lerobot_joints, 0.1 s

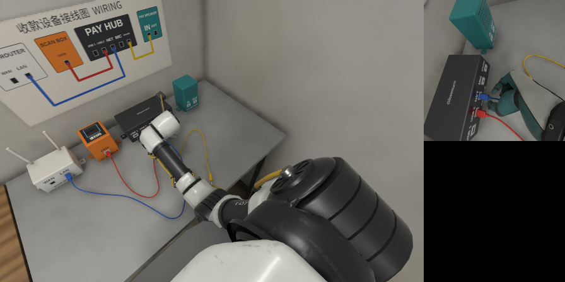R joints 20 -2 84 -16 -69 118, 600 -257 48, 71 35 -61, -2 -86 -52, 9, tips 15 30 124, 15 64 125, 6 44 73, -10 41 66, -22 39 59. Torso joints 387. Base. Head -43 52. Camera 55 -54 662, 44 -42 -79, -68 -74 1
{"j1.pos": 20.4, "j2.pos": -1.8, "j3.pos": 83.9, "j4.pos": -16.4, "j5.pos": -68.9, "j6.pos": 118.4, "grip.pos": 9, "thumb_x.pos": 15.5, "thumb_y.pos": 30.1, "thumb_z.pos": 124.5, "index_x.pos": 15.4, "index_y.pos": 64.4, "index_z.pos": 125.2, "middle_x.pos": 6.0, "middle_y.pos": 43.8, "middle_z.pos": 73.0, "ring_x.pos": -10.2, "ring_y.pos": 40.5, "ring_z.pos": 65.8, "little_x.pos": -21.7, "little_y.pos": 39.3, "little_z.pos": 58.6, "t1.pos": 386.8, "forward.pos": 0.0, "left.pos": 0.0, "turn_left.pos": 0.0, "pan.pos": -42.7, "tilt.pos": 51.6}

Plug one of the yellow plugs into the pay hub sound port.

{"j1.pos": 18.5, "j2.pos": -1.4, "j3.pos": 89.1, "j4.pos": -15.5, "j5.pos": -72.1, "j6.pos": 117.3, "grip.pos": 9, "thumb_x.pos": 15.4, "thumb_y.pos": 30.2, "thumb_z.pos": 124.5, "index_x.pos": 15.2, "index_y.pos": 62.9, "index_z.pos": 125.1, "middle_x.pos": 6.6, "middle_y.pos": 43.6, "middle_z.pos": 74.2, "ring_x.pos": -10.2, "ring_y.pos": 40.6, "ring_z.pos": 65.9, "little_x.pos": -21.5, "little_y.pos": 39.5, "little_z.pos": 59.6, "t1.pos": 386.8, "forward.pos": 0.0, "left.pos": -0.1, "turn_left.pos": 0.0, "pan.pos": -42.6, "tilt.pos": 51.6}
